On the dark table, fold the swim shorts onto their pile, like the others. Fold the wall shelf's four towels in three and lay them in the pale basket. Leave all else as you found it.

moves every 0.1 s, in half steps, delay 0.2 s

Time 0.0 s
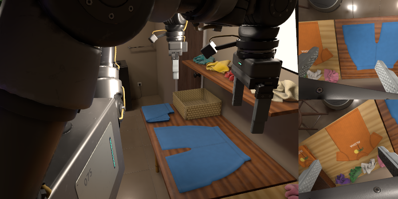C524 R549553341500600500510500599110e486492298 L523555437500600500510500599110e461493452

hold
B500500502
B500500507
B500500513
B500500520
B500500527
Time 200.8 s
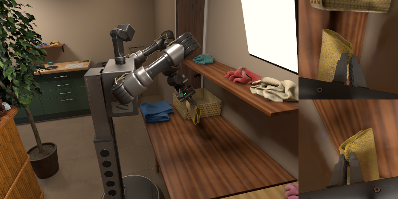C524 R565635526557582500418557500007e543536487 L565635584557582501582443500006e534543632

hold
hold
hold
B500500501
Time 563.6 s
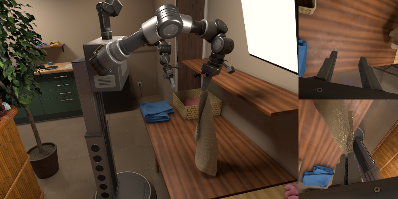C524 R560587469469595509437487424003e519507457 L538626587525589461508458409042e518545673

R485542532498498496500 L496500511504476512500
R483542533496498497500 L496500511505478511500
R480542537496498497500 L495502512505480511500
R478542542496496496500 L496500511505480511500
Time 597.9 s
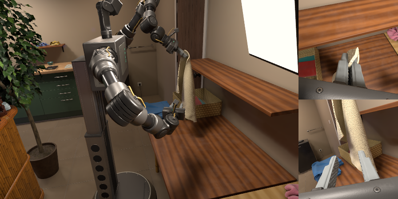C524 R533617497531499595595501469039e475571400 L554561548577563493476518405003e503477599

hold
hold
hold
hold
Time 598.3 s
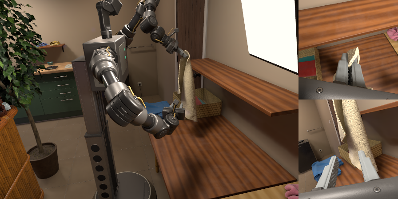C524 R533617497531499595595501469039e475571400 L554561548577563493476518405003e503477599

hold
hold
hold
hold
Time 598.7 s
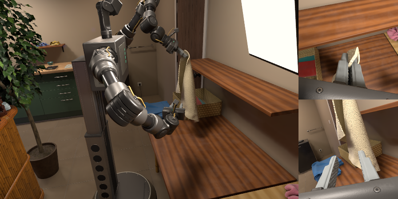C524 R533617497531499595595501469039e475571400 L554561548577563493476518405003e503477599

hold
hold
hold
hold
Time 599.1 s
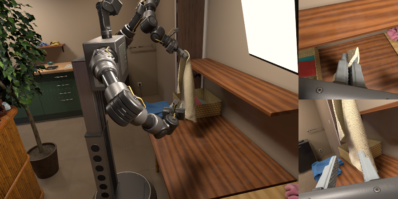C524 R533617497531499595595501469039e475571400 L554561548577563493476518405003e503477599

hold
hold
hold
hold
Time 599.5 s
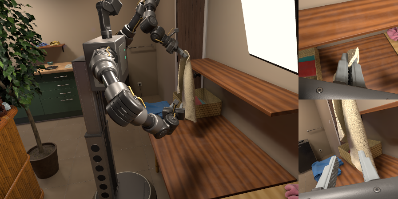C524 R533617497531499595595501469039e475571400 L554561548577563493476518405003e503477599

hold
hold
hold
hold
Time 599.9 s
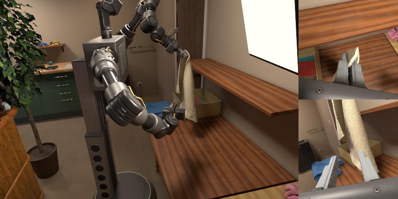C524 R533617497531499595595501469039e475571400 L554561548577563493476518405003e503477599

hold
hold
hold
hold
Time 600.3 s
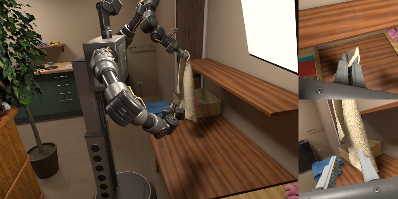C524 R533617497531499595595501469039e475571400 L554561548577563493476518405003e503477599

hold
hold
hold
hold
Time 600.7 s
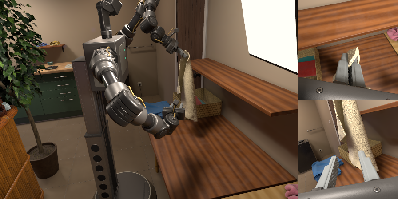C524 R533617497531499595595501469039e475571400 L554561548577563493476518405003e503477599

hold
hold
hold
hold
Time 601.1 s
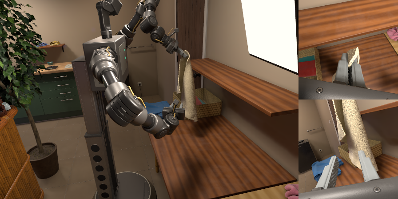C524 R533617497531499595595501469039e475571400 L554561548577563493476518405003e503477599

hold
hold
hold
hold
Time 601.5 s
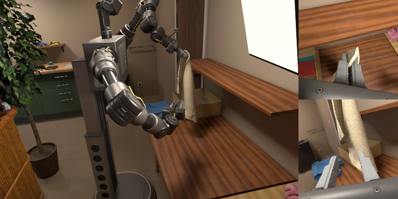C524 R533617497531499595595501469039e475571400 L554561548577563493476518405003e503477599

hold
hold
hold
hold
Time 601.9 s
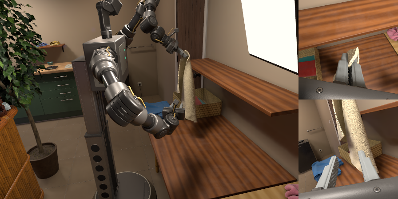C524 R533617497531499595595501469039e475571400 L554561548577563493476518405003e503477599

hold
hold
hold
hold
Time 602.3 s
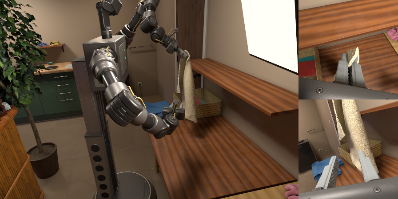C524 R533617497531499595595501469039e475571400 L554561548577563493476518405003e503477599

hold
hold
hold
hold
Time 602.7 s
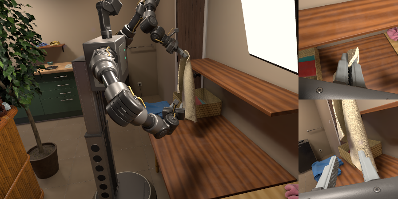C524 R533617497531499595595501469039e475571400 L554561548577563493476518405003e503477599

hold
hold
hold
hold
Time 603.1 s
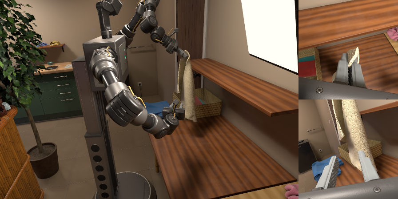C524 R533617497531499595595501469039e475571400 L554561548577563493476518405003e503477599

hold
hold
hold
hold
